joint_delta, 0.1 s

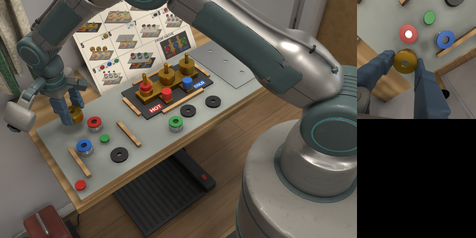R joints -33 52 79 0 48 -4, 582 364 80, 1 1 -100, -60 80 0, 50. Torso joints 185. Camera -152 469 773, 57 -38 -73, -58 -81 -4

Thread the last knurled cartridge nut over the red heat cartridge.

R534444587500478201489
